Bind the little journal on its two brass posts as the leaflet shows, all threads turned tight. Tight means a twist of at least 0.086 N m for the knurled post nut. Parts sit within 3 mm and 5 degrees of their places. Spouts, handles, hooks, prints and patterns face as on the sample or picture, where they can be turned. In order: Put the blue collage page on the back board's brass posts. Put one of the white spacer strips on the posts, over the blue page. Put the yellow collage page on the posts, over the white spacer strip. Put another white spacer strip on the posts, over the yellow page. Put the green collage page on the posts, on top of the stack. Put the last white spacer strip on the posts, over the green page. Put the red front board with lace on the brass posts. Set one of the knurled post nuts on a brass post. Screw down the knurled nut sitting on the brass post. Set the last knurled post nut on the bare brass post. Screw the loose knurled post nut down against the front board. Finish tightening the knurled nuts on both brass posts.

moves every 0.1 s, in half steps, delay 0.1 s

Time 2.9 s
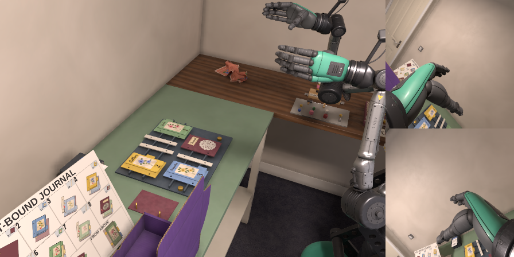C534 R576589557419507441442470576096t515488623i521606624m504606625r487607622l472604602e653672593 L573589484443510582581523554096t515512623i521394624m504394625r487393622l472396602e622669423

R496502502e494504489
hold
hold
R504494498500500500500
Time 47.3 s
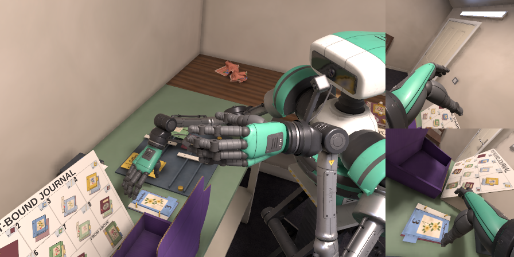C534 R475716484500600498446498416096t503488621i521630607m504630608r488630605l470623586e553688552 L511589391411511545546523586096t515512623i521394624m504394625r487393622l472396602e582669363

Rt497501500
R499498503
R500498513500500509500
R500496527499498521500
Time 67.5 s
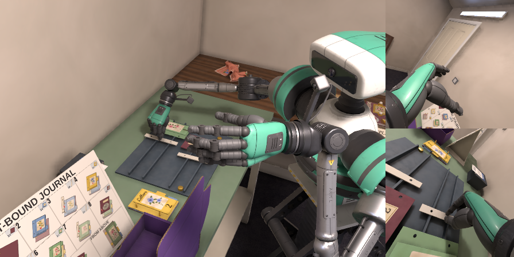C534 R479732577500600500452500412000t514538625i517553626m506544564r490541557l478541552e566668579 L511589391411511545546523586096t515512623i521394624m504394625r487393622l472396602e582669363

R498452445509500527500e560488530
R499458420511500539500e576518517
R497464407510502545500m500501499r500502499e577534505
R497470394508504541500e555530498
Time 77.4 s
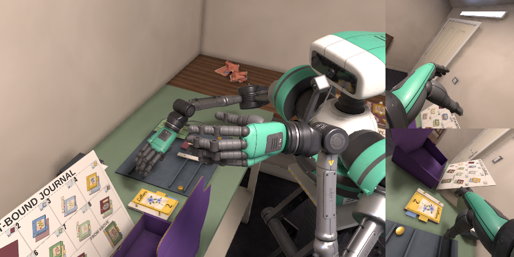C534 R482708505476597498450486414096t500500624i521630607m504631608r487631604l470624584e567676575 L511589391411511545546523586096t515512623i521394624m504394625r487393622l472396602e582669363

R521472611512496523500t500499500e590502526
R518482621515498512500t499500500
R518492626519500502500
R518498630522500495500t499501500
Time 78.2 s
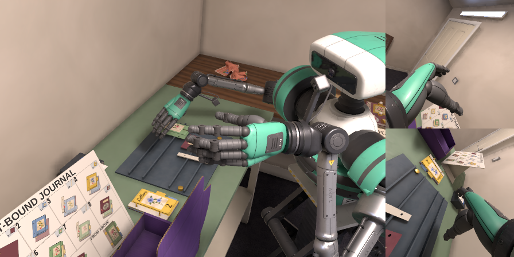C534 R489702555465591520455502411096t500499624i521630607m504631608r487631604l470624584e593674583 L511589391411511545546523586096t515512623i521394624m504394625r487393622l472396602e582669363

R517516620513500486500
R516528609508500480500
R511540596499500476500e478472514
R508548586492498472500
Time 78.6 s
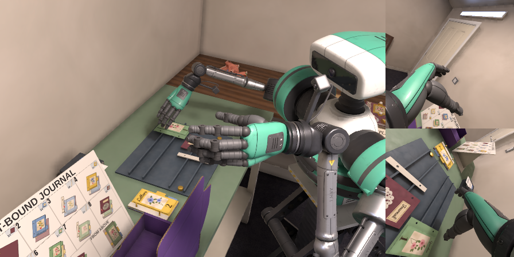C534 R493706578474593527457514411096t500499624i521630607m504631608r487631604l470624584e594672584 L511589391411511545546523586096t515512623i521394624m504394625r487393622l472396602e582669363

R507554584489498470500
R506554580489498470500
R506552576490498472500
R506546569492498475500
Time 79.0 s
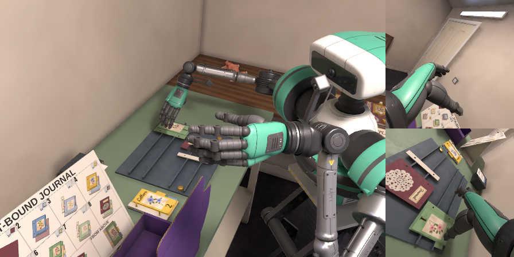C534 R495717595494598519462515409096t500499624i521630607m504631608r487631604l470624584e585665587 L511589391411511545546523586096t515512623i521394624m504394625r487393622l472396602e582669363

R505532554493500483500
R505518536496502488500
R504510516
R501502506
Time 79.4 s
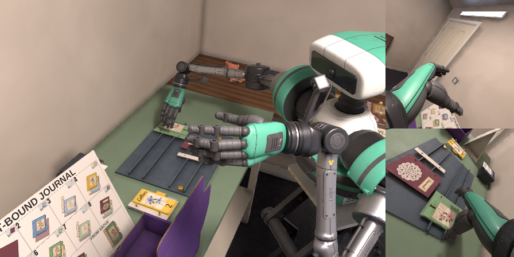C534 R497723605506599514464515408096t500499624i521630607m504631608r487631604l470624584e573658586 L511589391411511544546523586096t515512623i521394624m504394625r487393622l472396602e582669363

hold
hold
R502508499t500499500
R502516499
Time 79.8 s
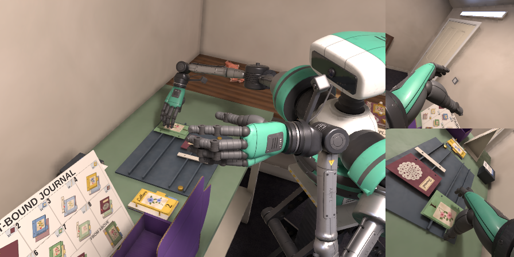C534 R497723605506599514464516408096t500499624i521630607m504631608r487631604l470624584e572658586 L511589391411511545546523586096t515512623i521394624m504394625r487393622l472396602e582669363

R504526500
R503532501t500499500
R503536501
R503532501
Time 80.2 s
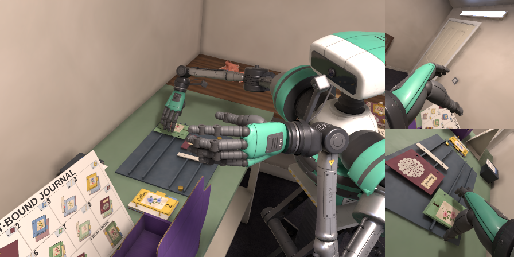C534 R497728605506599514464516408096t500499624i521630607m504631608r487631604l470624584e571661585 L511589391411511545546523586096t515512623i521394624m504394625r487393622l472396602e582669363

R503524501t500499500
R502520499
R500518500
R500514500t500499500
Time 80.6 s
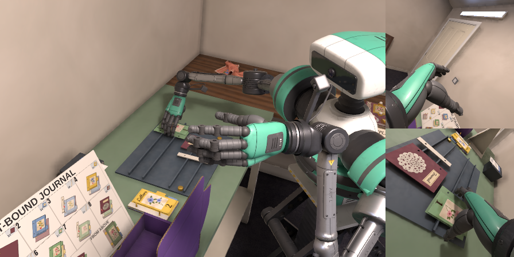C534 R498735605506599514464516408096t500498623i521630607m504631608r487631604l470624584e570663583 L511589391411511545546523586096t515512623i521394624m504394625r487393622l472396602e582669363

R500510500
R500508500
hold
hold
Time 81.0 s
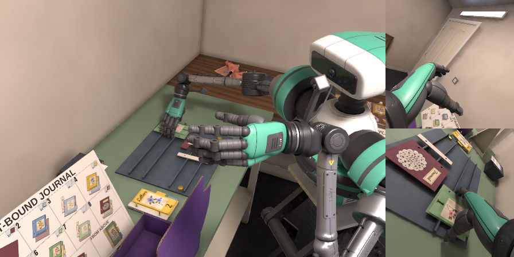C534 R498737605506599514464515408096t500497623i521630607m504631608r487631604l470624584e569665582 L511589391411511545546523586096t515512623i521394624m504394625r487393622l472396602e582669363

hold
R500502500
R500504500
hold
hold
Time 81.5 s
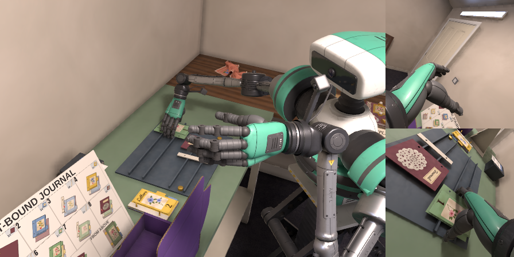C534 R498737605506599514464515408096t500497623i521630607m504631608r487631604l470624584e569665582 L511589391411511545546523586096t515512623i521394624m504394625r487393622l472396602e582669363

hold
Rt500499500
Rt499500500
Rt500508502
hold
Rt500508501
Rt501508501
Rt503508502
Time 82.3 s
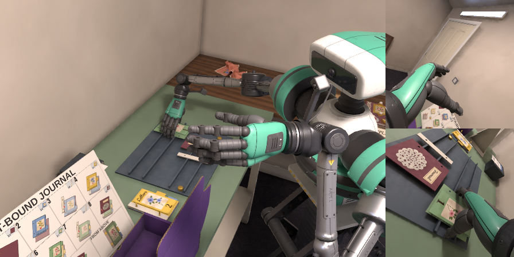C534 R498737605506599514464516408096t500504625i521630607m504631608r487631604l470624584e569665582 L511589391411511545546523586096t515512623i521394624m504394625r487393622l472396602e582669363

Rt507507502
Rt506507502
Rt501508500
Rt500509500
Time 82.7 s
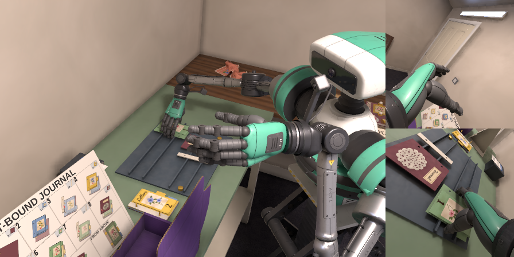C534 R498737605506599514464516408096t505513627i521630607m504631608r487631604l470624584e569665582 L511589391411511545546523586096t515512623i521394624m504394625r487393622l472396602e582669363

Rt499509500
Rt502499500
hold
hold
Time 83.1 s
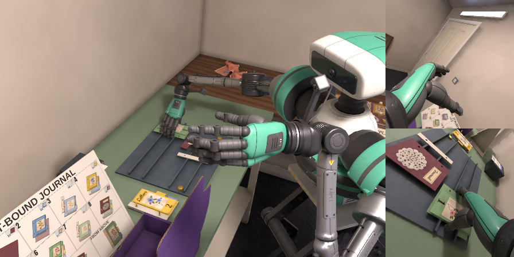C534 R498737605506599514464516408096t505519627i521631606m504631608r487631604l470624584e569665582 L511589391411511545546523586096t515512623i521394624m504394625r487393622l472396602e582669363

hold
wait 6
Rt503499500
hold
Rt503498500
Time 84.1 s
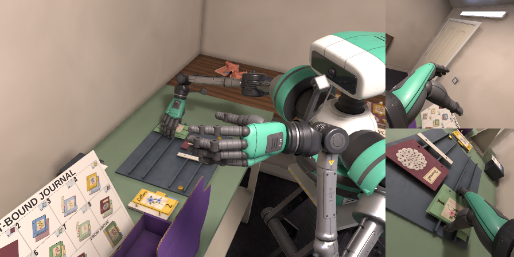C534 R498737605506599514464516408096t507516627i521630607m504631608r487631604l470624584e569665582 L511589391411511545546523586096t515512623i521394624m504394625r487393622l472396602e582669363

Rt505508500
hold
Rt505508500
Rt506508500
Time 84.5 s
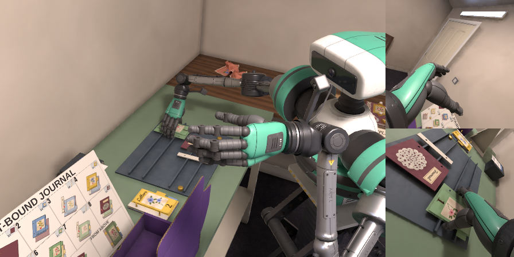C534 R498737605506599514464516408096t513519627i521631606m504631608r487631604l470624584e569665582 L511589391411511545546523586096t515512623i521394624m504394625r487393622l472396602e582669363

hold
Rt502506500
Rt499505501
Rt498504500
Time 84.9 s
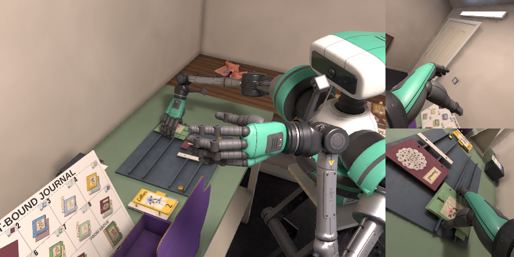C534 R498737605506599515464516408096t517521627i521632605m504631608r487631604l470624584e569665582 L511589391411511545546523586096t515512623i521394624m504394625r487393622l472396602e582669363

Rm501499501
hold
hold
R500496500
R502486499
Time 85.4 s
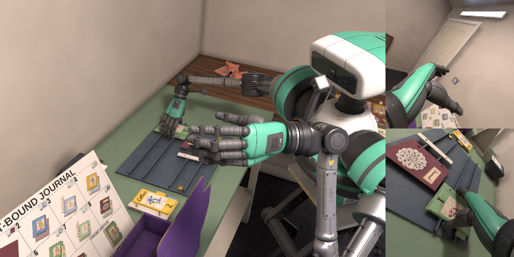C534 R498737605506599515464516408096t515521627i521632605m505631608r487631604l470624584e569665582 L511589391411511545546523586096t515512623i521394624m504394625r487393622l472396602e582669363

R501474497501500502500
R498464483504500507500
R496456471508500512500e553492520
R492452450512498519500e571506515
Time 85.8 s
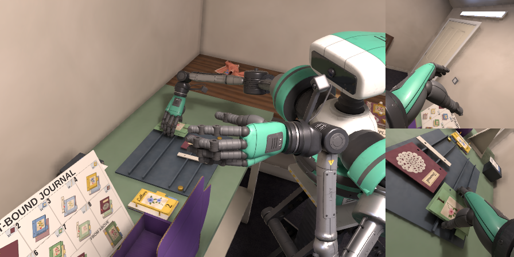C534 R498734605505599515464516408096t515521627i521632605m505631608r487631604l470624584e573663585 L511589391411511545546523586096t515512623i521394624m504394625r487393622l472396602e582669363

R489452431517500529500
R485452415521500536500
R482452399520500539500
R477460386514498536500
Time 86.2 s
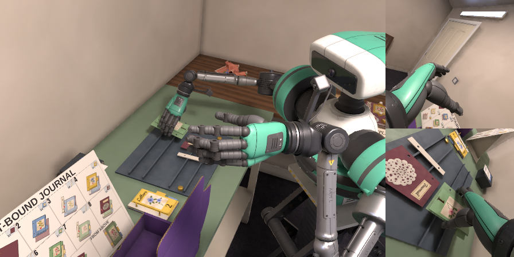C534 R494723591486595528460520411096t515521627i521632605m505631608r487631604l470624584e589666586 L511589391411511545546523586096t515512623i521394624m504394625r487393622l472396602e582669363

R473476379504496525500
R470488376496496513500
R468496377490496507500e467494501
R468500377488496506500e456486502
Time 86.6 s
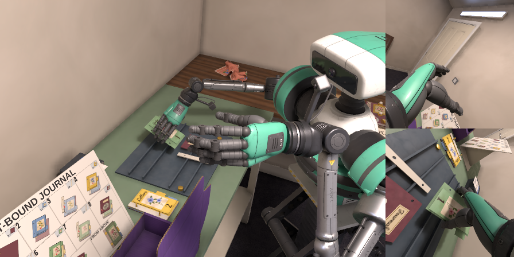C534 R488717567468589532458517411096t515521627i521632605m505631608r487631604l470624584e593670585 L511589391411511544546523586096t515512623i521394624m504394625r487393622l472396602e582669363

R468500377487496505500e447482503
R470502381488496502500e436480499
R472510393489496492500e427480493
R474518410490498485500e422496480
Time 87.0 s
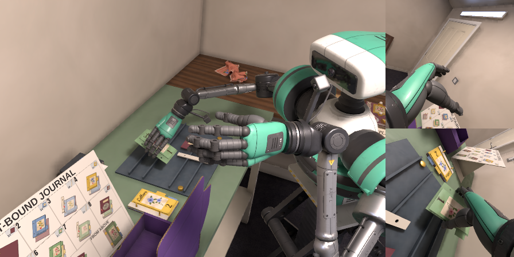C534 R482717542465590524459508409096t515521627i521632605m505631608r487631604l470624584e582666585 L511589391411511544546523586096t515512623i521394624m504394625r487393622l472396602e582669363

R474526423492500475500e426538457
R476536427492500468500e426566435
R475536425493498465500
R475536425495498464500
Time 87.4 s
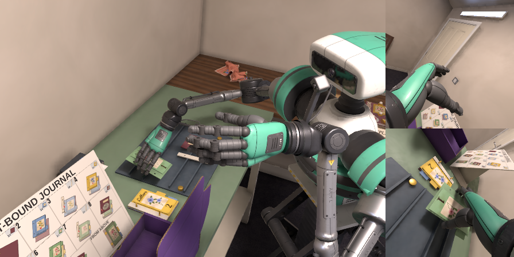C534 R477723524480596519461510408096t515521627i521632605m505631608r487631604l470624584e567672577 L511589391411511544546523586096t515512623i521394624m504394625r487393622l472396602e582669363

R478530435495498469500
R485520454497500477500
R494510476
R498504492498500496500
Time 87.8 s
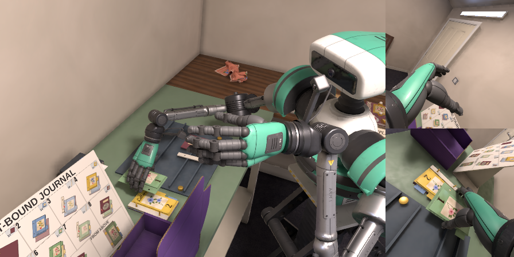C534 R473729511500599516465515408096t514521627i521632605m505631608r487631604l470624584e553680562 L511589391411511544546523586096t515512623i521394624m504394625r487393622l472396602e582669363

hold
hold
hold
R502500499
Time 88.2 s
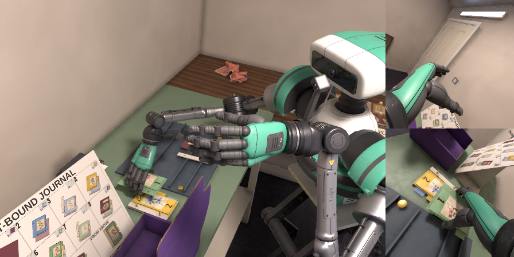C534 R473730509503599515465516408096t514521627i521632605m505631608r487631604l470624584e552680560 L511589391411511545546523586096t515512623i521394624m504394625r487393622l472396602e582669363

R508500489501502502500
R516498478
R527498461503502501500
R534500449503502501500
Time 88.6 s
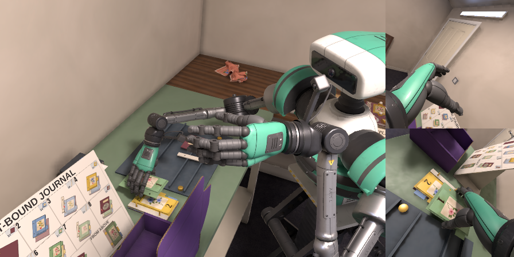C534 R474730507503599516464516408096t514521627i521632605m505631608r487631604l470624584e553681561 L511589391411511545546523586096t515512623i521394624m504394625r487393622l472396602e582669363

R539500441503502501500
R539500441501502502500
R532502452501502502500
R523506466501502502500
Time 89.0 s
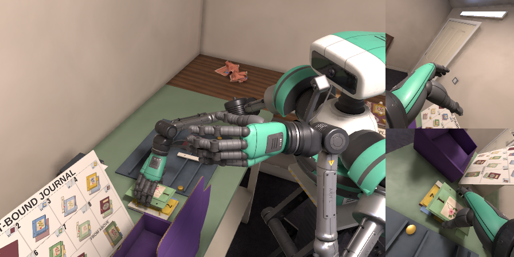C534 R483730494502598518462517409096t514521627i521632605m505631608r487631604l470624584e554683560 L511589391411511545546523586096t515512623i521394624m504394625r487393622l472396602e582669363

R511508483
R503510494
R500512500
R500514500
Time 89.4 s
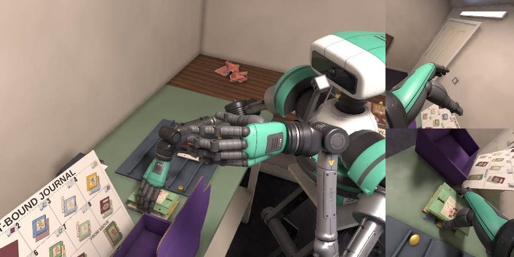C534 R485732491501598518462517409096t514521627i521632605m505631608r487631604l470624584e555685559 L511589391411511545546523586096t515512623i521394624m504394625r487393622l472396602e582669363

R500514500
R500514500
R500512500
R501508502
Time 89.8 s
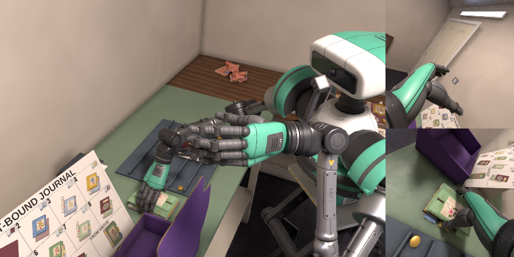C534 R485735491502598518462517409096t514521627i521632605m505631608r487631604l470624584e555685558 L511589391411511545546523586096t515512623i521394624m504394625r487393622l472396602e582669363

R501504502
hold
hold
R502500499
R504502498
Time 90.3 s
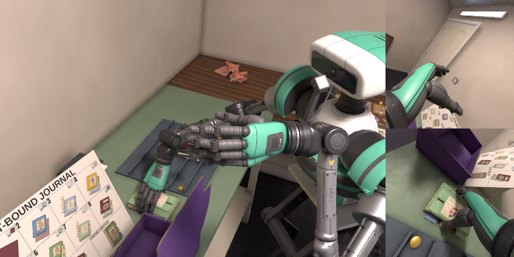C534 R485736491501598518462517409096t514521627i521632605m505631608r487631604l470624584e556686558 L511589391411511545546523586096t515512623i521394624m504394625r487393622l472396602e582669363

hold
R504500498
hold
R501500502
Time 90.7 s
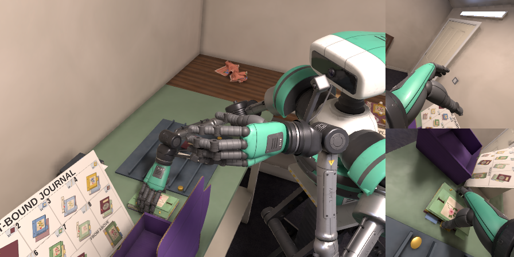C534 R485736491501598518462517409096t514521627i521632605m505631608r487631604l470624584e556686558 L511589391411511545546523586096t515512623i521394624m504394625r487393622l472396602e582669363

R497500504
R496500502
R496498502
R496500502
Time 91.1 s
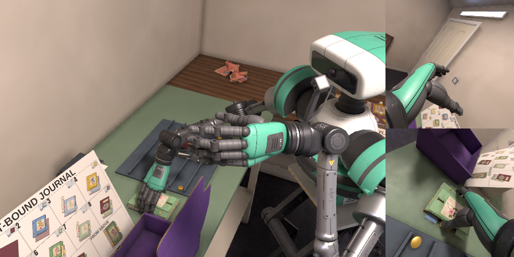C534 R485736491501598518462517409096t514521627i521632605m505631608r487631604l470624584e556686558 L511589391411511545546523586096t515512623i521394624m504394625r487393622l472396602e582669363

R496500502
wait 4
Rt500502500i500499501
Rt499500500i500500501m500501500
R501498497t500499500i500499500
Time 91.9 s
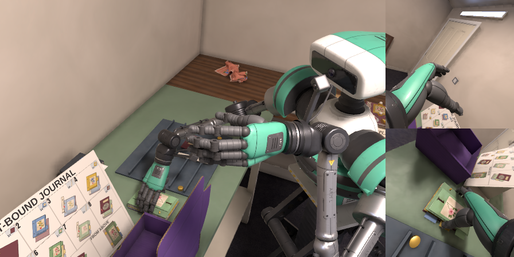C534 R484736491501598518462517409096t514520627i522632605m505631608r487631604l470624584e555686558 L511589391411511545546523586096t515512623i521394624m504394625r487393622l472396602e582669363

Rt500498500i500499500
R499498498t500497500m500499500
R499498498t500494499
R499492498t499467491i500499501
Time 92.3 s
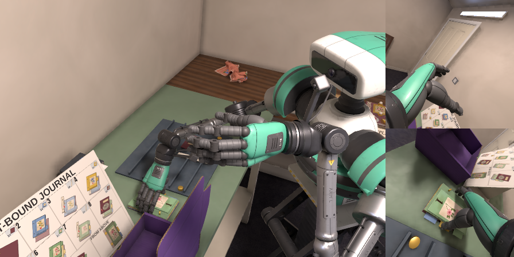C534 R484736491501598518462517409096t514518627i522632605m505632608r487631604l470624584e555686558 L511589391411511545546523586096t515512623i521394624m504394625r487393622l472396602e582669363

R499484498t500458486m499499500l500501499
R499470498t500460484i500499501
R499454498t502475487
R500436500t505485490i500499501
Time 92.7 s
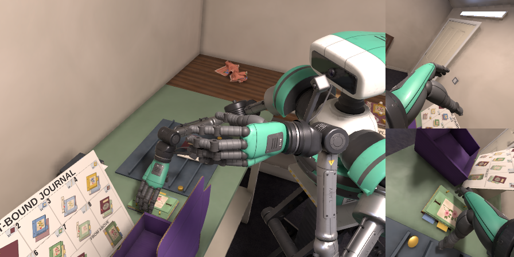C534 R484733491501598518462517409096t509481617i522631606m504631608r487631604l469625583e555685558 L511589391411511545546523586096t515512623i521394624m504394625r487393622l472396602e582669363

R502426499t506491493
R500432500t502496497
R500450500
R500474500t500499499
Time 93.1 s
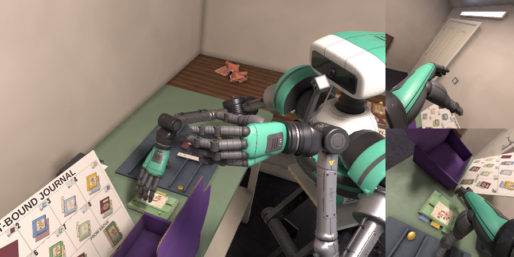C534 R484718491501598518462517409096t515465607i521630607m504630608r487631604l469625583e552682559 L511589391411511545546523586096t515512623i521394624m504394625r487393622l472396602e582669363

R500492500
hold
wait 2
Rt500502502i498497503m500493503r500498501
Rt501508508i496490509m500461507r500481508l501493508
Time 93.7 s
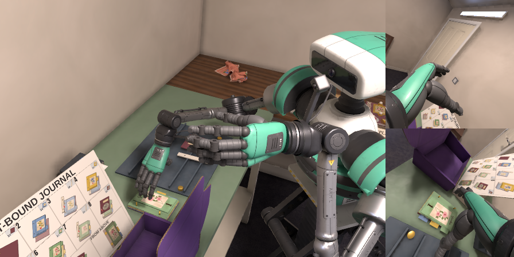C534 R484716491501598518462517409096t515464606i521630607m504630608r487631604l469625583e551681559 L511589391411511545546523586096t515512623i521394624m504394625r487393622l472396602e582669363

Rt502515513i495481514m501428490r500435504l504460522
Rt499519514i496480513m502427467r502418477l507425507
Rt501516509i497485508m502454460r503435454l508424472
Rm501483474l506455457
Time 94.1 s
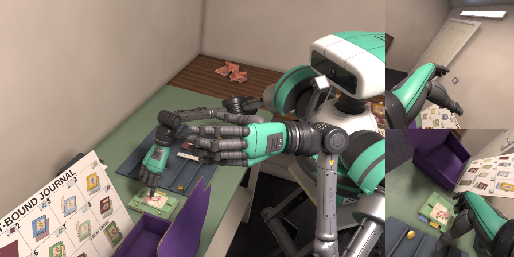C534 R484716491501598518462517409086t515481620i516611622m505552591r488555598l474565602e551681559 L511589391411511545546523586096t515512623i521394624m504394625r487393622l472396602e582669363

Rt500504502l502489470
Rm500499498l501499491
Rr500500498l501500498
Rt499502500i500497501l501500496
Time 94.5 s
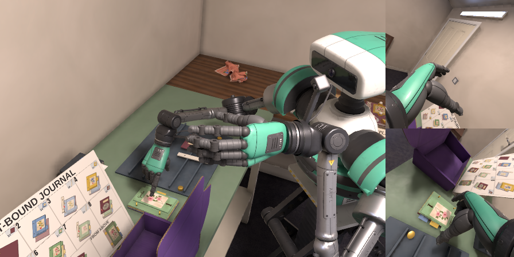C534 R484716491501598518462517409073t515487623i515606623m506544575r490540567l479539563e551681559 L511589391411511545546523586096t515512623i521394624m504394625r487393622l472396602e582669363

R505498506498500505500t500507502i500487502r500500499
R511496517497500513500t500512502i500482502
R522496538494502528500t500514501i500485501
R532496558491504543500i500488500
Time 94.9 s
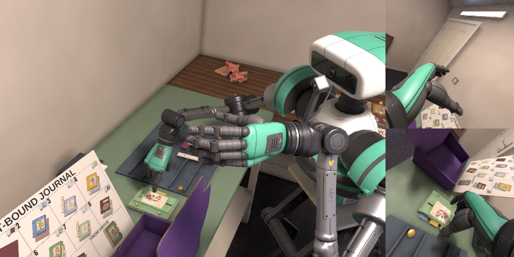C534 R485716493495599517461513409057t515495625i515591625m506544575r490540566l479539559e553680562 L511589391411511545546523586096t515512623i521394624m504394625r487393622l472396602e582669363

R538494561490502546500i500489500e594428607
R536494551492500533500t500504499i500489500
R529496543494498523500t500509500i500488500e563436555
R526498541497498520500t500512500i500488500e571476533
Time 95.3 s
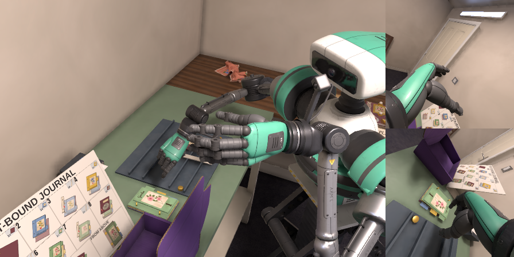C534 R491714504469594510458496409041t515505625i515577626m506544575r490540566l479539559e571668581 L512589391411511545546523586096t515512623i521394624m504394625r487393622l472396602e582669363

R534500557498500514500t500510500i500487500e597514517
R545502583500502509500t500510500i501488500e622526509
R553504603501504502500t500510500i500494500
R554504609501504497500t500511500i500495500
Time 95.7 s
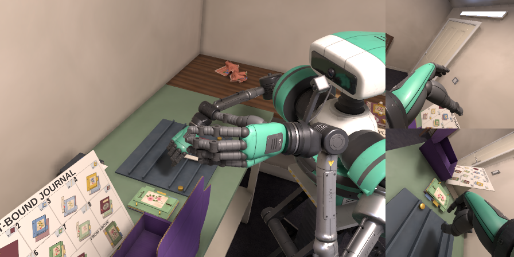C534 R498714518459591509458490410020t515518625i516563626m506544574r490540566l479539559e590668586 L511589391411511545546523586096t515512623i521394624m504394625r487393622l472396602e582669363

R549510603499504485500t500512500i500498500
R543516595496502471500t500504499i500497499
R535520585492502459500t500505498i501494498m500500498r500500498l500500499e512508494
R529522577488502450500t500503500i500501500m501500500r501500500l500500501e484508499
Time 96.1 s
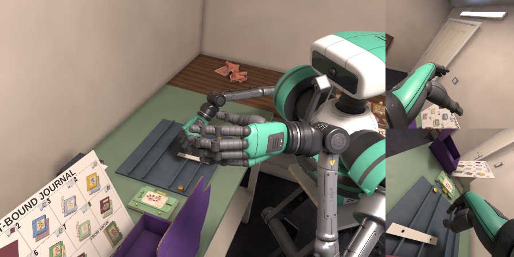C534 R509716538471595508456494411007t515529624i516559625m506544574r490540566l479539559e609668585 L511589391411511545546523586096t515512623i521394624m504394625r487393622l472396602e582669363

R523520558488502455500i500502501m500500501r500500501l500500501
R516514539491500466500t500502501m500500501r500500501l500500501
R509508522494500480500t500502500i500498500
R505502509498500492500t500502500i499500500
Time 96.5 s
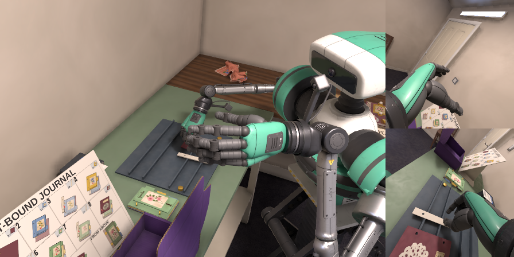C534 R514720549498600500454499411005t515532625i516560626m506544575r490540566l479539560e605668585 L511589391411511545546523586096t515512623i521394624m504394625r487393622l472396602e582669363

hold
Ri500501500
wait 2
R497508499
R496518500
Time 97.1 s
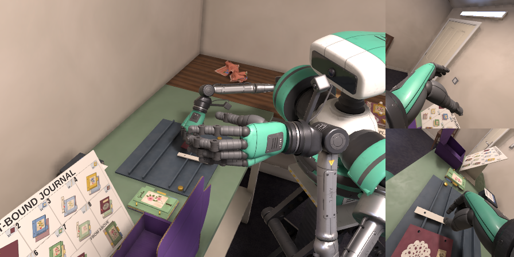C534 R514720549500600500454500411003t515534625i516559626m506544574r490540566l479539560e604668585 L511589391411511545546523586096t515512623i521394624m504394625r487393622l472396602e582669363

R496530500
R496538500
R496540500
R495534498
